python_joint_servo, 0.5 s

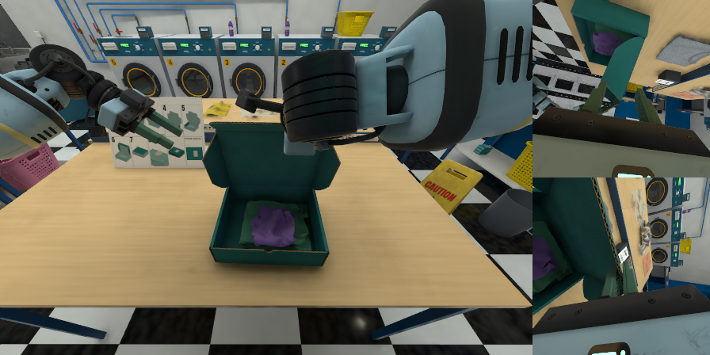R joints 146 23 -100 116 -122 84 9, 549 -57 339, 85 -2 -53, 53 -2 85, 8. L joints 114 48 -69 75 -52 85 -59, 577 227 299, -1 -76 -65, 100 0 -1, 50. Torso joints 420. Base. Head 0 42. Camera 190 0 515, 74 0 -67, 0 -100 0
right.servo_j([2.542, 0.407, -1.754, 2.030, -2.131, 1.473, 0.151])
right.gripper.move(0.008)
left.servo_j([1.982, 0.844, -1.198, 1.303, -0.916, 1.485, -1.033])
left.gripper.move(0.050)
torso.move(0.420)
base.move(0.000, 0.000, 0.000)
head.move(-0.001, 0.734)

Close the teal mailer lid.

right.servo_j([2.539, 0.407, -1.756, 2.034, -2.136, 1.474, 0.155])
right.gripper.move(0.000)
